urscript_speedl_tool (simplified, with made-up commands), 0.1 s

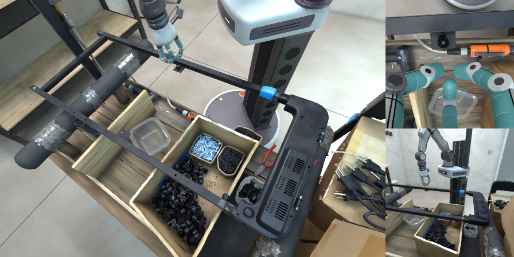R -114 420 512, 10 99 6, 43 1 -90, 11, tips 0 -14 121, 10 6 121, -10 6 121. Camera 659, -10 87 49, 99 11 0

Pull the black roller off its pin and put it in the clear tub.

speedl(in_tool([0.006, -0.042, 0.052, 0.00, 0.00, 0.00]), a=5)
rq_move(209)
set_thumb([0.000, 0.000, 0.000])
set_index([0.000, 0.000, 0.000])
set_middle([0.000, 0.000, 0.000])
